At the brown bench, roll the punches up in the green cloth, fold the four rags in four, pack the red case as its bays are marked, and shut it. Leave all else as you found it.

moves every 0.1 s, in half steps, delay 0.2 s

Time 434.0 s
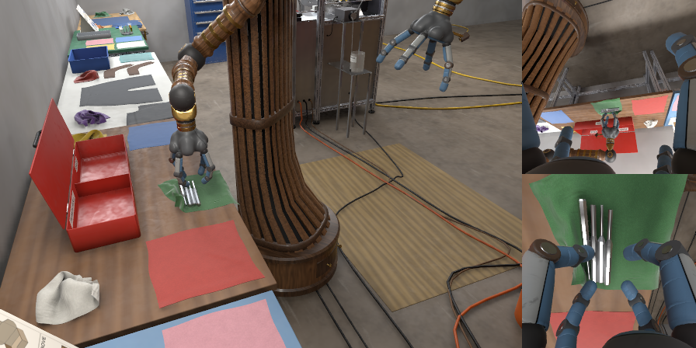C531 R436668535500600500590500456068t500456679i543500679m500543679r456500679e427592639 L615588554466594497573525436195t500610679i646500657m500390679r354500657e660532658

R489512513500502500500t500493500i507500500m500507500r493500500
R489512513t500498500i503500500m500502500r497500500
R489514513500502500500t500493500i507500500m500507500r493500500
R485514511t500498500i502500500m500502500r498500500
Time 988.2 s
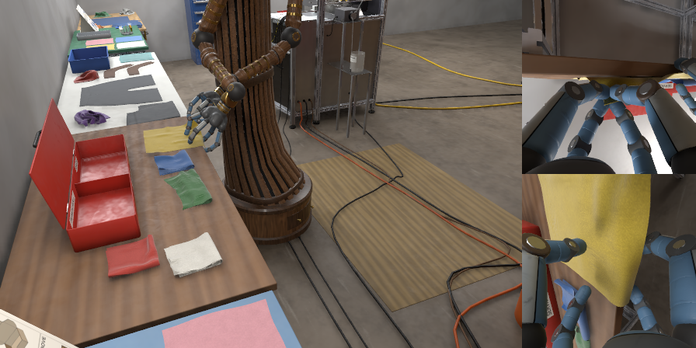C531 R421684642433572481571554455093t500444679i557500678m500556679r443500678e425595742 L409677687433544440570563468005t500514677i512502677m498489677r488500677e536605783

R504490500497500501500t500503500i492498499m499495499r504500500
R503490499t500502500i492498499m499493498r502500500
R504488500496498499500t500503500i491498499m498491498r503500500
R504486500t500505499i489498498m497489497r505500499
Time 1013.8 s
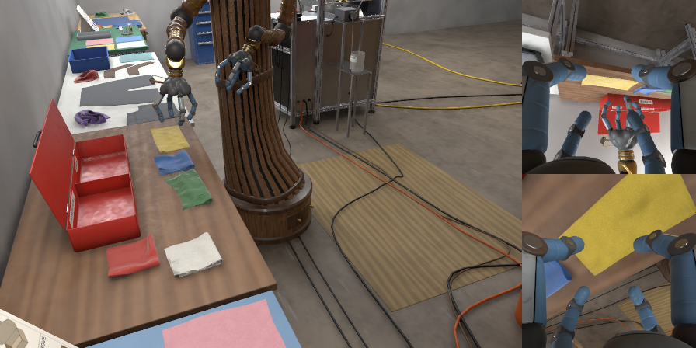C531 R400658646488599493584514552101t500440679i560500678m500560679r440500679e400571753 L456644713451575456587547482094t500557679i557500679m500443679r444500679e527608840

R478504513506464496500e493490502 L534482513506498496500i501500500m500499500
R479504511506466496500t500499500i501500500m500501500r499500500e488488498 L532482512506496496500t500501500i502500500m500498500
R479506511506466496500e482484496 L532484512t500501500r499500500
R479506511507466494500t500499500e475474493 L534484511503498497500t500502500r498500500
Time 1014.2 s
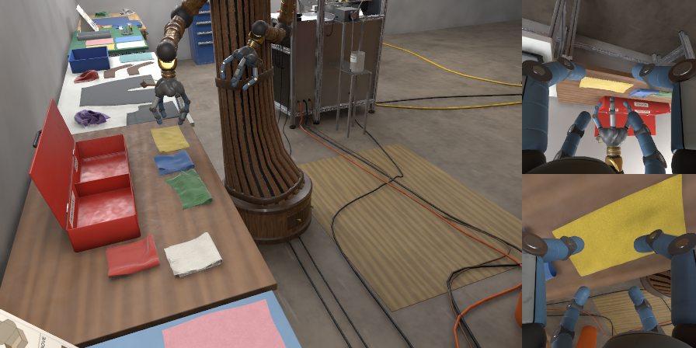C531 R395659649494600495567508573102t500439679i561500678m500561679r439500679e400571755 L463641716454578458588545485096t500558679i558500679m500442679r442500679e528607842

R478504513507466494500 L534484511504498495500
R481502512506468496500 L533484510504498495500t500501500r499500500
R489502507503478499500 L521490508
L509496504
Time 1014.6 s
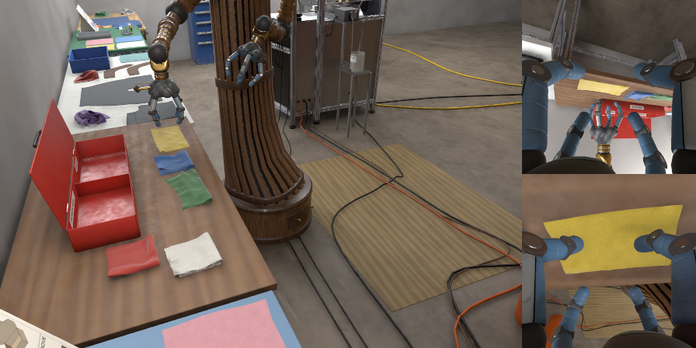C531 R390660651499600499546501589103t500439679i561500678m500561679r439500679e395565753 L470637718457580459590542488099t500560679i559500679m500441679r440500679e527607844

R502498501
hold
hold
hold
hold
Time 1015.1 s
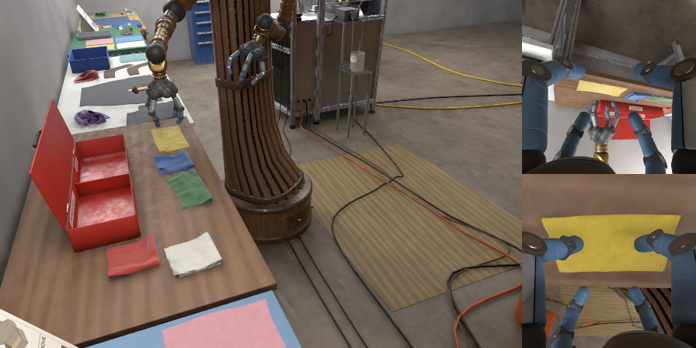C531 R389661652500600500540501591103t500439679i561500678m500561679r439500679e393563752 L471636719457581459590542489099t500560679i559500679m500441679r440500679e527607845

R504500501 L503500499
hold
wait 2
R503526503
R502556505500498500500
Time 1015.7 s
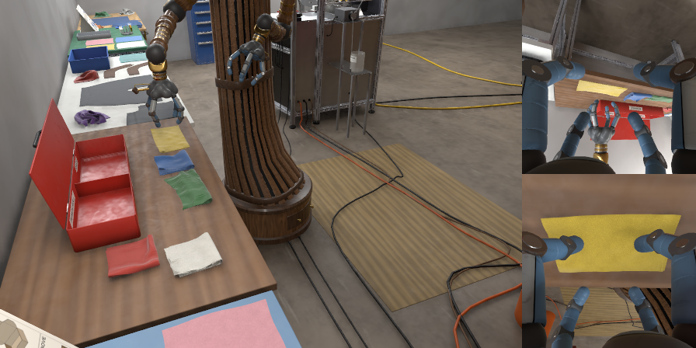C531 R389661652500600500541501591103t500439679i561500678m500561679r439500679e393563752 L471636718457581459590542489099t500560679i559500679m500441679r440500679e527607844

R500568504e518528487
R500564504 L503500499
R502546505
R504526501
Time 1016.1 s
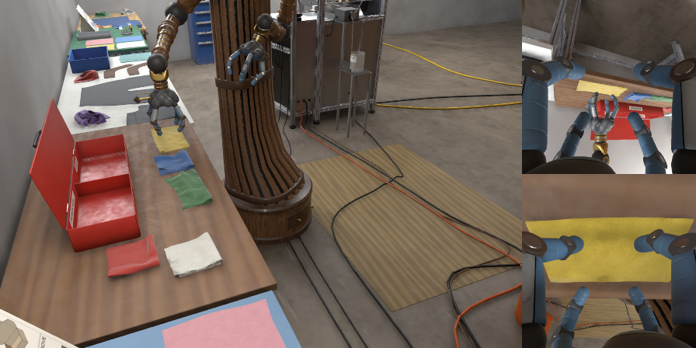C531 R388673653500600500540500592103t500439679i561500678m500561679r439500679e395566751 L471636718457581459590542489099t500560679i559500679m500441679r440500679e527607844

R502516501
R502514501
R502512501
R502508501
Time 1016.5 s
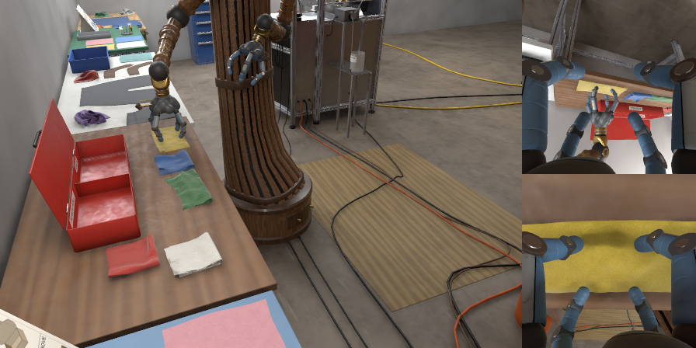C531 R389679653500600500540500592103t500439679i561500678m500561679r439500679e397569749 L471636718457581459590542489099t500560679i559500679m500441679r440500679e527607844

R504504501
R504504501
hold
hold
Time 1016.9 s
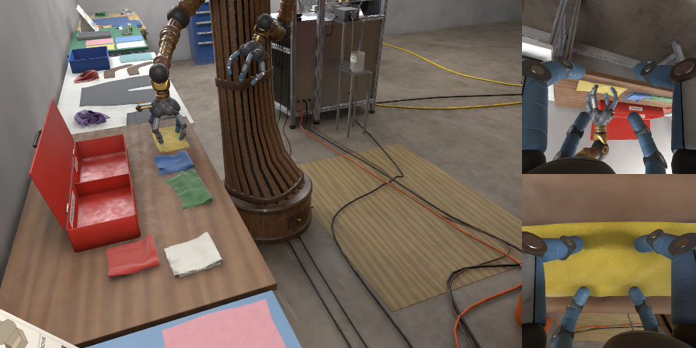C531 R388681653500600500540500592103t500439679i561500678m500561679r439500679e397570749 L471636718457581459590542489099t500560679i559500679m500441679r440500679e527607844

Rr499500500
Rm500502500
R503500499m500502501
R506500496500512500500
R507500494500522500500r499500501
R509500493500528500500m499501501
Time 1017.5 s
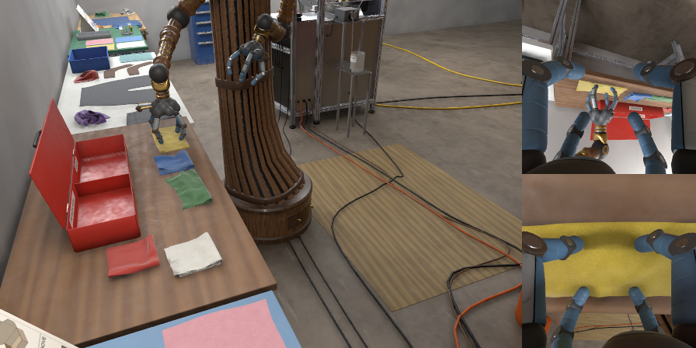C531 R388681653500600500541500591104t500439679i561500678m500562679r439500678e397570748 L471636718457581459590542489099t500560679i559500679m500441679r440500679e527607844

R509500493499530502500r499500501e523526500
R509502493499528502500e525528501
R507502492499528502500
R507502492499530502500m498500500r499499500
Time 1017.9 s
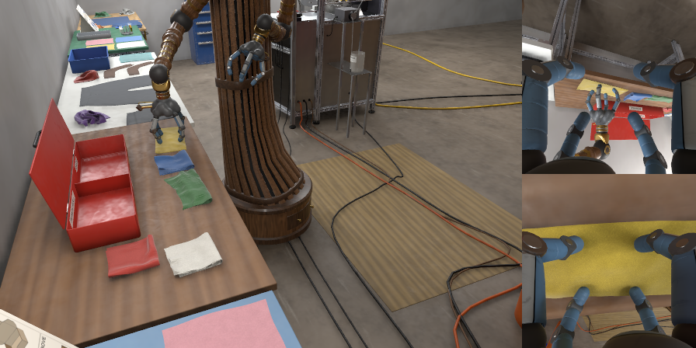C531 R390681651500600500558500581104t500439679i561500678m501563679r438501679e401574748 L471636718457581459590542489099t500560679i559500679m500441679r440500679e527607844

R509502493499530502500
R507502492499528502500
R507500492499528502500
R507500492499530502500
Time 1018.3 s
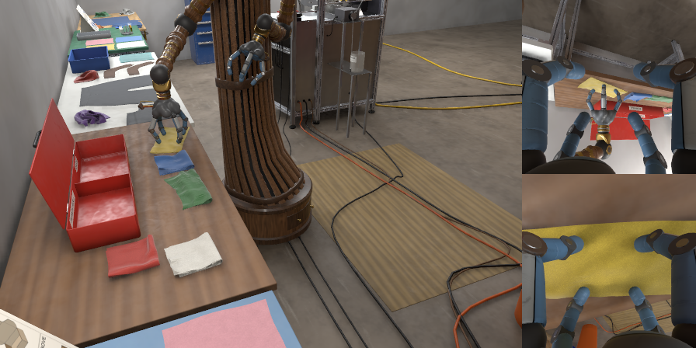C531 R391681650501600500574500567104t500439679i561500678m500562679r438501679e405578748 L471636718457581459590542489099t500560679i559500679m500441679r440500679e527607844

R509502493499530502500m499500500r499499500
R509500493499528502500
R509500493499528502500e526524493
R507502492500528500500r500499500e529524492
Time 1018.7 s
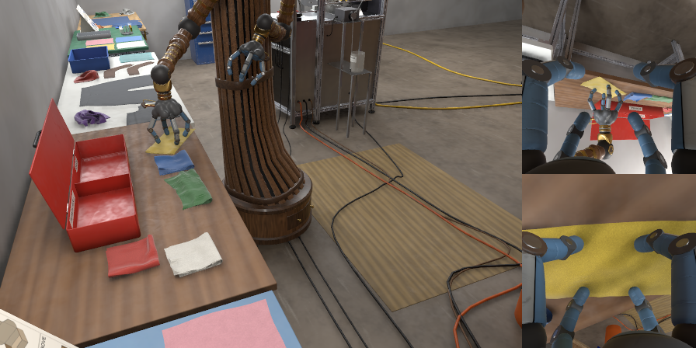C531 R392681648500600500587500550104t500439679i561500678m500562679r438500679e409582747 L471636718457581459590542489099t500560679i559500679m500441679r440500679e527607844

R507500492500528500500
R507500494501530503500
R509502493501530503500
R507500492499528502500i501500501
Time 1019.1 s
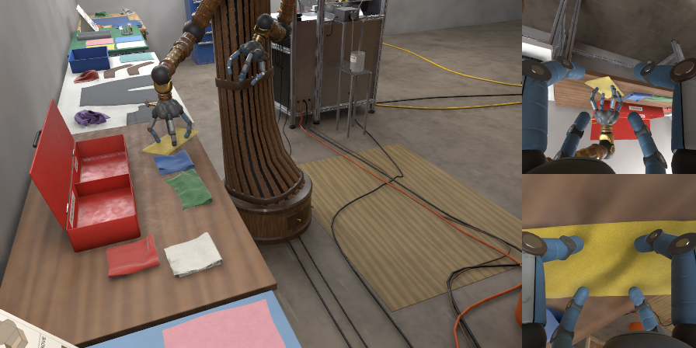C531 R393681647501600499594499533104t500439679i561500678m500562679r438500679e414587746 L471636718457581459590542489099t500560679i559500679m500441679r440500679e527607844

R507500492500528500500
R507500494502528501500
R509502493501528503500
R507500494499528502500
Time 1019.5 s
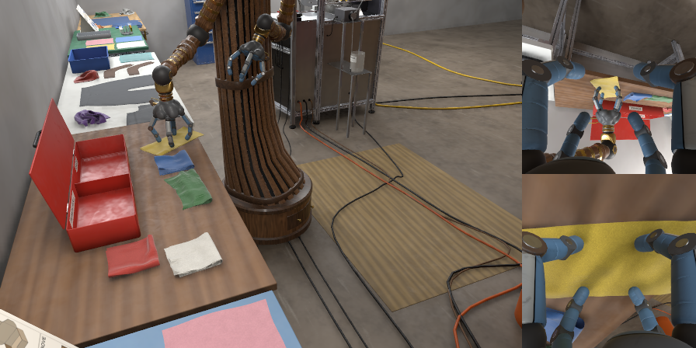C531 R394681645501600500600499509103t500439679i562500679m500561679r438500679e419590744 L471636718457581459590542489099t500560679i559500679m500441679r440500679e527607844

R507500494500528500500
R507502492500528500500m500501500e531522486
R509502493499528502500m500502500
R507500494499530502500
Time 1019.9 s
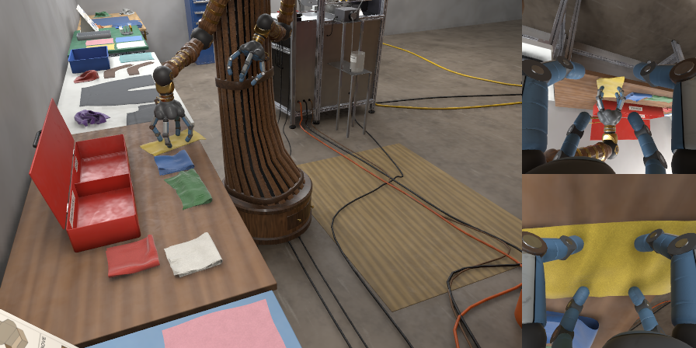C531 R395681643501600500599499488103t500439679i562500679m500561679r438500679e424594742 L471636718457581459590542489099t500560679i559500679m500441679r440500679e527607844

R507500492500530500500i500501499r499500500
R507502492502528501500
R508502495502526501500i501501500m499501501
R503500497499516502500
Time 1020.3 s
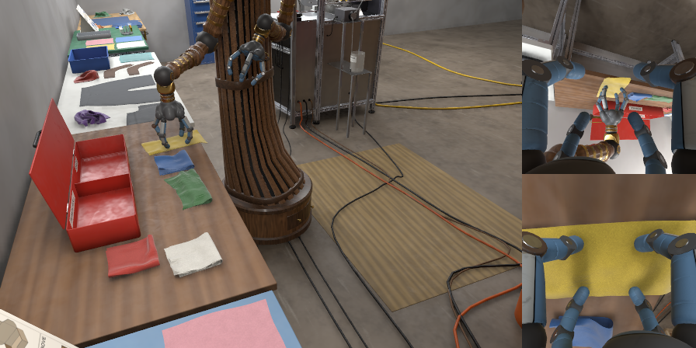C531 R396681642500600499595499469104t500439679i561500679m500562679r438500679e430598740 L471636718457581459590542489099t500560679i559500679m500441679r440500679e527607844

Ri500500501r498499501
hold
Ri500499500
R501498503
R503486503
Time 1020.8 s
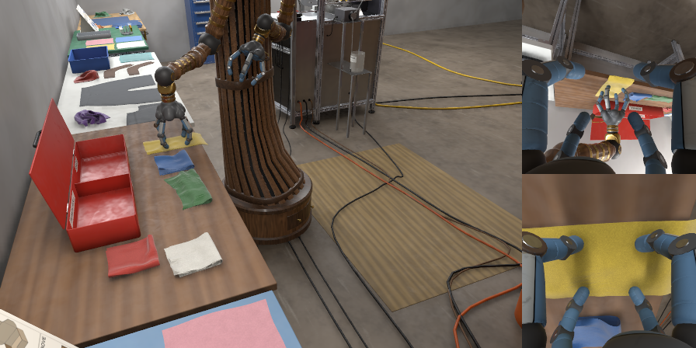C531 R397681640500600499591499458104t500439679i562501679m500562679r438500679e433600738 L471636718457581459590542489099t500560679i559500679m500441679r440500679e527607844

R504470501
R504460501m500500499
R509462505m501499499r501500499
R529466513497500507500
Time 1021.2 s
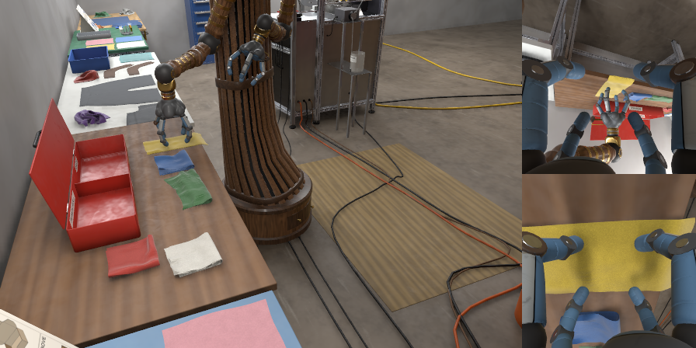C531 R397677641500600499591500458105t500439679i562500679m499563680r437500679e433599739 L471636718457581459590542489099t500560679i559500679m500441679r440500679e527607844

R552470521494500517500
R565472526493500523500
R567472527493500523500
R565474526492500521500e482472555
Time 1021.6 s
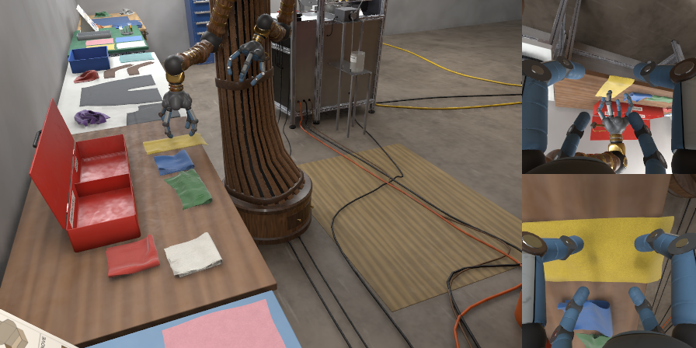C531 R405670644491600496590506458104t500438679i562500679m500562679r439500678e435599746 L471636718457581459590542489099t500560679i559500679m500441679r440500679e527607844

R563478526492500521500t500499500i501500500m500501500r499500500e451458546
R561498525493500523500e439456531
R560520522490500526500t500498500r498500500e460470517
R560530522489500528500t500499500m500501500
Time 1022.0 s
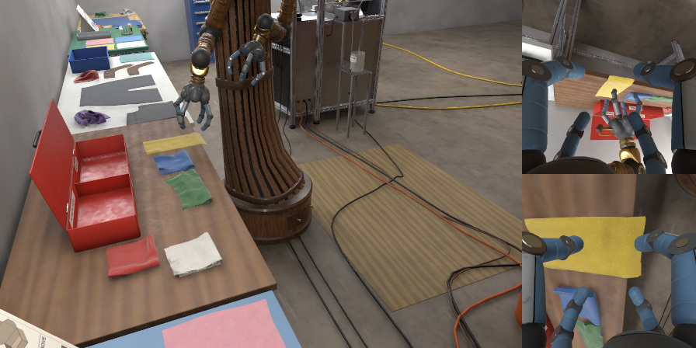C531 R418665649473596490588520457104t500438679i562500679m500562679r438500678e431593759 L471636718457581459590542489099t500560679i559500679m500441679r440500679e527607844

R562528523489500528500t500499500i501500500m500501500
R562528523489500528500
R556526521489500528500e504510482
R536516513494500517500e495506479
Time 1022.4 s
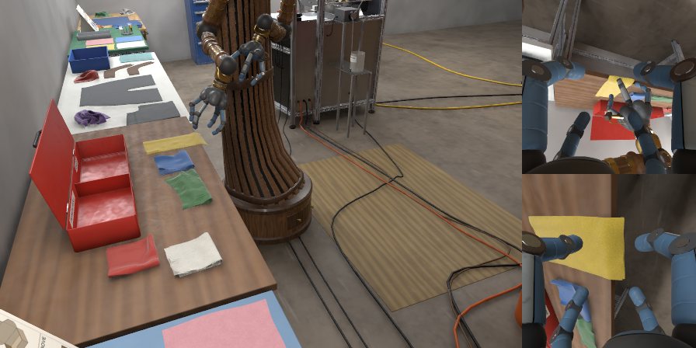C531 R430671654454587483582535454106t500437679i563500679m500563679r437500678e428589761 L471636718457581459590542489099t500560679i559500679m500441679r440500679e527607844

hold
hold
R500498500
hold
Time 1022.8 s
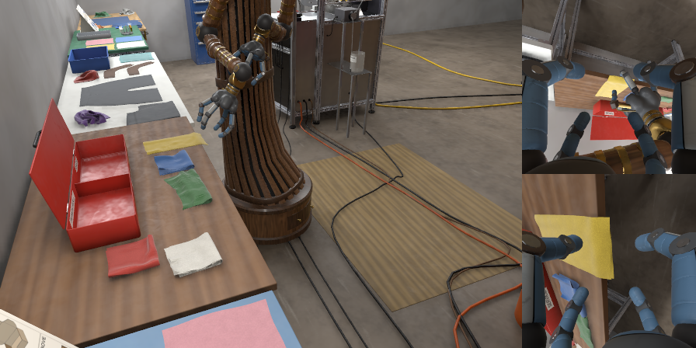C531 R436674656445581479578541453107t500437679i563500679m500563679r437500678e428591759 L471636718457581459590542489099t500560679i559500679m500441679r440500679e527607844

hold
R493514497500500506500
R482530496498500512500i499500500m500499500r500501500e491504479
R481538495495500513500t500504500i494500500m500494500r505500500e486502475
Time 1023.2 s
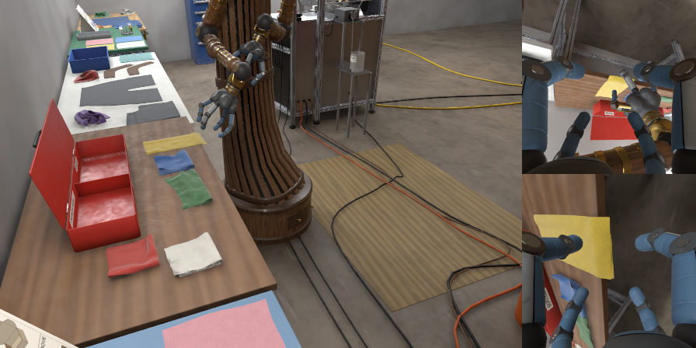C531 R436674656445581479578541453107t500437679i563500679m500563679r437500678e428591759 L471636718457581459590542489099t500560679i559500679m500441679r440500679e527607844

R481536495495498513500t500502500i499500500m500499500r501500500e486502474
R481536495495500513500t500503500i496500500m500496500r504500500e493504474
R479532494495500513500t500499500i502500500m500502500r499500500e490504471
R470520489e486498480
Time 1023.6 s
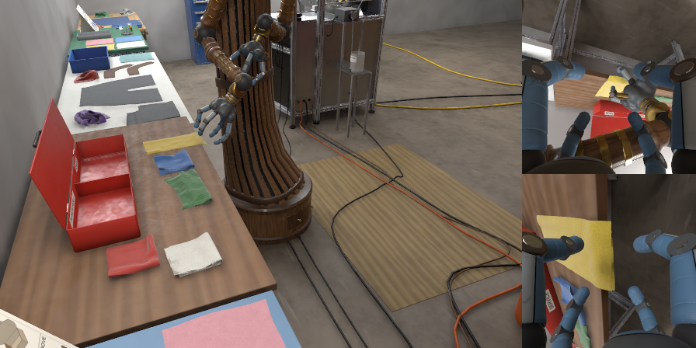C531 R431682654437574477574548452102t500439679i560500679m500560679r439500678e426592754 L471636718457581459590542489099t500560679i559500679m500441679r440500679e527607844

R459506485t500499500i501500500m500502500r499500500e486494493
R462498488
R473498492i499500500m500499500
R479498494t500501500
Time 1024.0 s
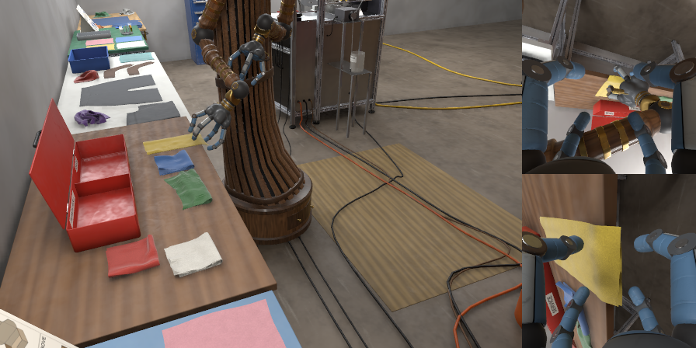C531 R423686651434571476571550451103t500438679i561500679m500561679r439500678e424592749 L471636718457581459590542489099t500560679i559500679m500441679r440500679e527607844

R483498494t500502500i498500500m500498500r502500500
R491494496i496500500m500497500r503500500
R499488502t500506499i491500498m500491499r509500499
R503484503t500503500i497500500m500497500r503500500
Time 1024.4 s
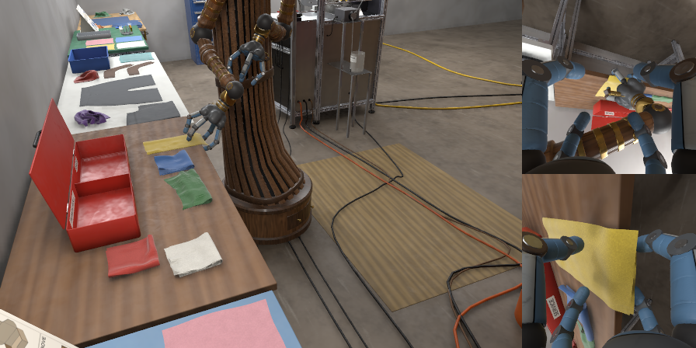C531 R418686649434571476571550451101t500440679i560500679m500560679r440500678e422591749 L471636718457581459590542489099t500560679i559500679m500441679r440500679e527607844

R504484501t500504500i495500500m500495500r504500500
R504488501t500505499i493500499m500493499r507500499
R504492501t500507499i490500498m500491498r509500499
R506490502t500507499i487499497m499488497r509500498
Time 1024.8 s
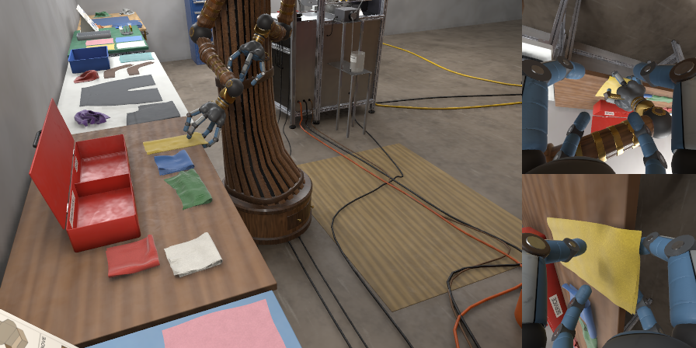C531 R419683650434571476571550451092t500444678i556501679m501556679r445500678e421590750 L471636718457581459590542489099t500560679i559500679m500441679r440500679e527607844

R506488502t500506499i486499497m499487497r507500499
R507486503t500506499i483499496m498484496r508500498
R507484503i484498496m498485496r505500499
R509484504499500497500t500506499i479498494m498479494r508500498
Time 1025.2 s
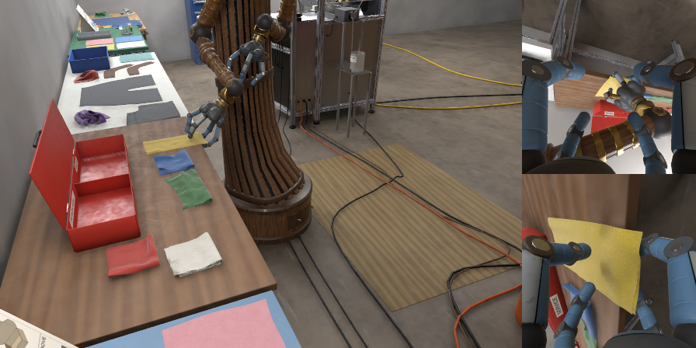C531 R419683650433571476571550451083t500453677i555502680m502555679r455500676e421590751 L471636718457581459590542489099t500560679i559500679m500441679r440500679e527607844

R510482502t500503500i481497495m498481495r503500500
R512480502t500505499i476497493m497476494r506500499
R512478502501500496500t500502500i478497494m497479494r503500500
R511476504t500504499i476496493m496476493r505500499
